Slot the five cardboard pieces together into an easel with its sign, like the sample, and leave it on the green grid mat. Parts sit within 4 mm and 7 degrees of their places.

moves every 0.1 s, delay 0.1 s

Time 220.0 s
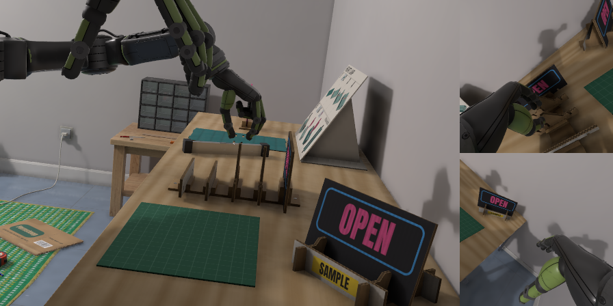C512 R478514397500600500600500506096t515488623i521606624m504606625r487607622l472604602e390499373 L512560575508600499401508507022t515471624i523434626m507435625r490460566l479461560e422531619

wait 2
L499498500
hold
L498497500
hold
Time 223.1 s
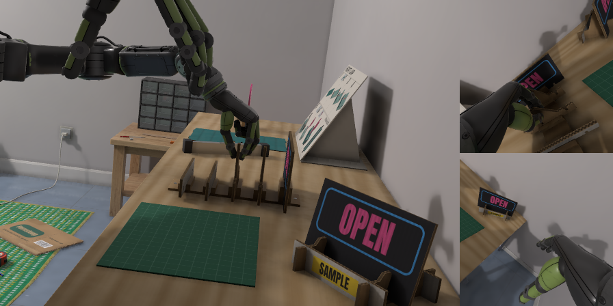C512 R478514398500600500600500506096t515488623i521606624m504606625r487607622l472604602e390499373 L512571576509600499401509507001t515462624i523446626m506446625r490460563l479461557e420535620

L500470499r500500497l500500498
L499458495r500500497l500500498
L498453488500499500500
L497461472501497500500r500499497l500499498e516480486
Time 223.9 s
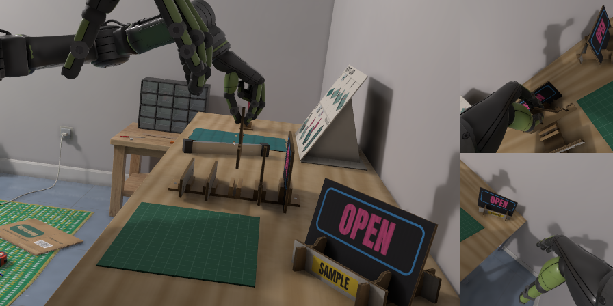C512 R478514397500600500600500506096t515488623i521606624m504606625r487607622l472604602e390499373 L512549558509600500400509501001t515463624i524447626m507446625r490459557l478459552e431525611

L496510447500495499500e525496468
L495512448500495499500r499499499e524496465
L495511448500494500500e524496460
L496511448500494500500
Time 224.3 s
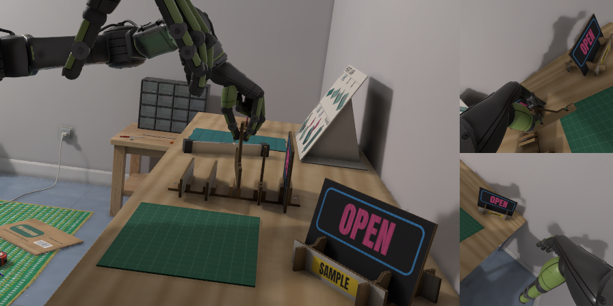C512 R478514397500600500600500506096t515488623i521606624m504606625r487607622l472604602e390499373 L511553535510600501401510493001t515463624i524447626m507446625r490458556l478458551e443523598

L496511449500495499500
L496514452500495499500
L496517456500495500500
L497518470499497500500
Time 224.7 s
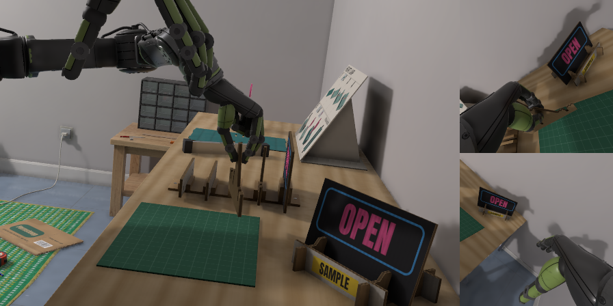C512 R478514397500600500600500506096t515488623i521606624m504606625r487607622l472604602e390499373 L511559513509600502402510484001t515463624i524447626m507446625r490458556l478458551e452524579

L498516485e504505485
L498511497
L499504500
L499502501500499500500
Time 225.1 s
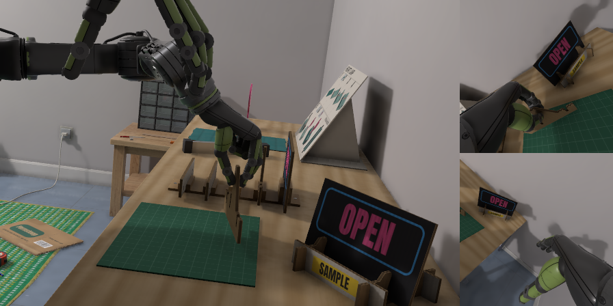C512 R478514397500600500600500506096t515488623i521606624m504606625r487607622l472604602e390499373 L510566503509600501402509482001t515463624i524447626m507446625r490458556l478458551e455526571

hold
hold
hold
hold
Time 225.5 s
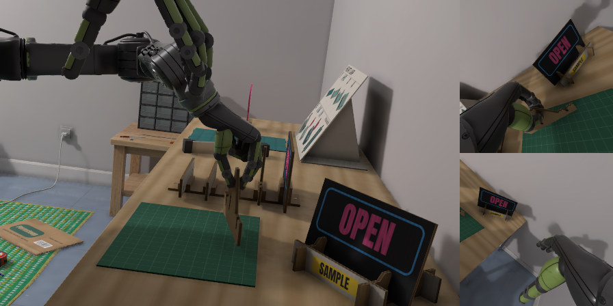C512 R478514397500600500600500506096t515488623i521606624m504606625r487607622l472604602e390499373 L510567503509600501402509481001t515463624i524447626m507446625r490458556l478458551e455527571

hold
hold
L499499501t502486496r500499500
L499500502
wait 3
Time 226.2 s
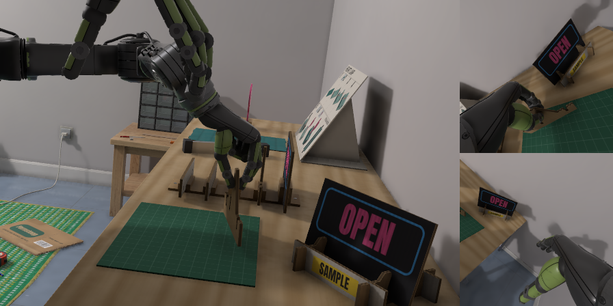C512 R478514397500600500600500506096t515488623i521606624m504606625r487607622l472604602e390499373 L510567504509600501402509481001t515462624i524447626m507446625r490457556l478458551e455527571

L499503500499499501500
L499508499498498502500
L499510499498498502500
L499509500499498501500
L499506501
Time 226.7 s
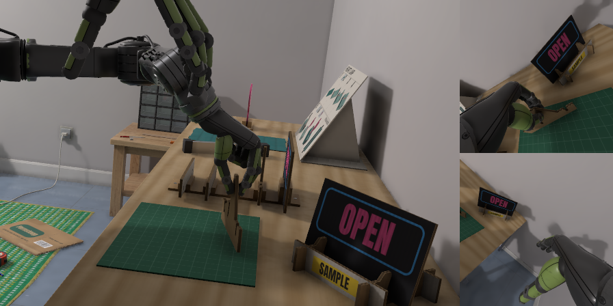C512 R478514397500600500600500506096t515488623i521606624m504606625r487607622l472604602e390499373 L510570503507600500403507478001t515462624i524447626m507446625r490457556l478458551e455529571

L499504501
hold
hold
hold
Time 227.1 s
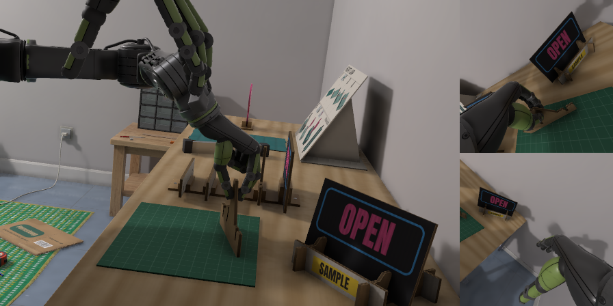C512 R478514397500600500600500506096t515488623i521606624m504606625r487607622l472604602e390499373 L510572503507600499403507477001t515462624i524447626m507446625r490457556l478458551e455530571

Lt502490496i499506497m499504498
Lt501497499i500502499m500502499
Lt500501500i500499500m500499500
Lt500503500i500497500m500497500
Lt500505500i499495500m500495500
Lt500510500i500487500m500489500r500502503l500502504
Lt500507500i500490500m500492500r500503504l500501503
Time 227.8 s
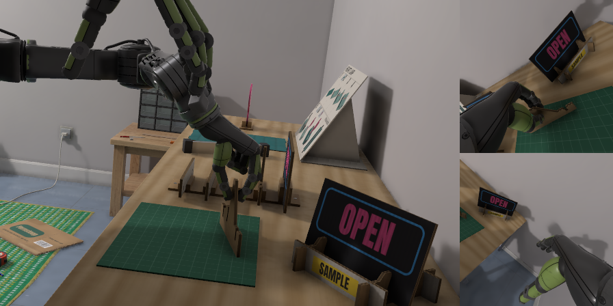C512 R478514397500600500600500506096t515488623i521606624m504606625r487607622l472604602e390499373 L510573503507600500403506477008t515466624i524444625m507443625r490457556l478458551e455530571

Li500494500r500502506l501502506
Ll501500503
Lt500499500l500500503
L499497501r500500502l500500502
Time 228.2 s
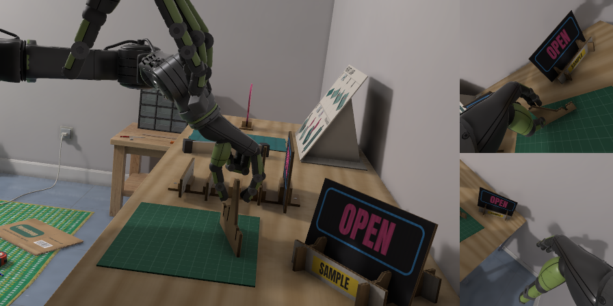C512 R478514397500600500600500506096t515488623i521606624m504606625r487607622l472604602e390499373 L510573503507600500403506477023t515472624i524434625m507435625r490460562l478460556e455530571

L500486501r500500502
L500473501i500501500r500500502
L500460502r500500502l501500501
L500453506500501500500e497474500
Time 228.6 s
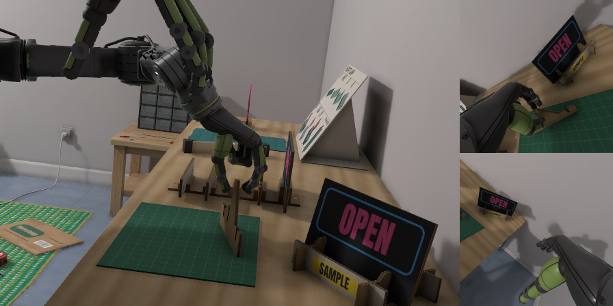C512 R478514397500600500600500506096t515488623i521606624m504606625r487607622l472604602e390499373 L510567503507600499403506478022t515472624i524434625m507435625r490460564l478460558e455528570

L503455517500502500500e494475511
L507462529500503500500l500501501
L510475541500505500500
L511487547500506500500
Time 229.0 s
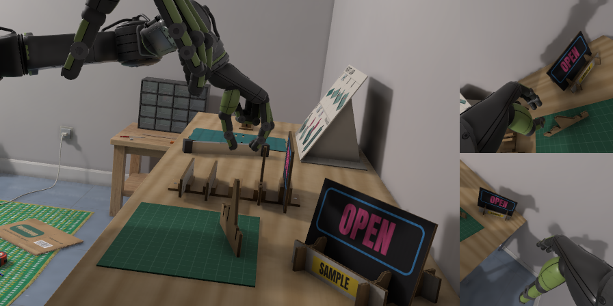C512 R478514397500600500600500506096t515488623i521606624m504606625r487607622l472604602e390499373 L512549510507600500402506480022t515472624i524435625m507435625r490460566l479461559e453519575

L512498550500506500500
L512503550500506500500
L512506550500506499500e484508535
L512507549500506499500
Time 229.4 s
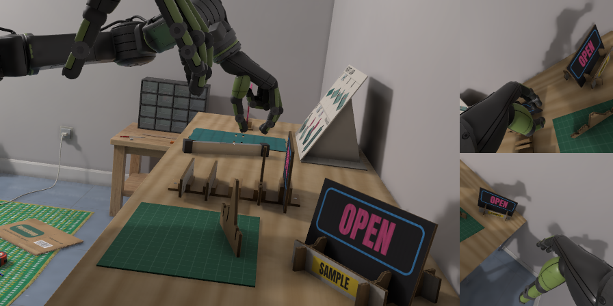C512 R478514398500600500600500506096t515488623i521606624m504606625r487607622l472604602e390499373 L517547531507600499401506489022t515472624i524435625m507435625r490460566l479461560e447521590

L512506550501506499500
L512507550501506500500
L512507550500505500500
L511508549500505499500
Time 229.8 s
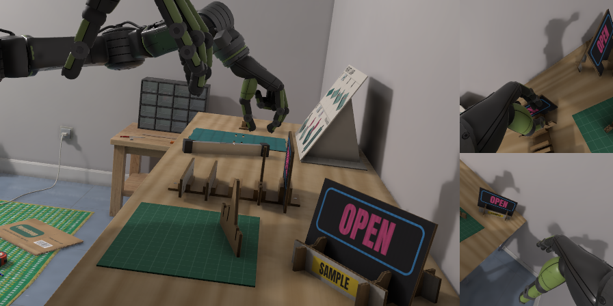C512 R478514397500600500600500506096t515488623i521606624m504606625r487607622l472604602e390499373 L522550552507600500400507498022t515472624i524435625m507435625r490460566l479461560e439525603

L510510546500505499500e485507518
L509513540500505499500
L506514526
L502514513500502500500
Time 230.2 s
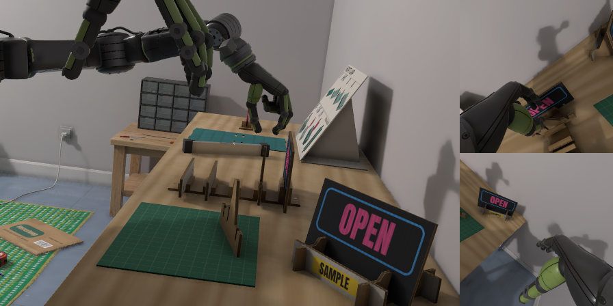C512 R478514398500600500600500506096t515488623i521606624m504606625r487607622l472604602e390499373 L526555572508600499401508506022t515472624i524435625m507435625r490460566l479461560e433529610

L500510504
L499505501
L499501500
hold
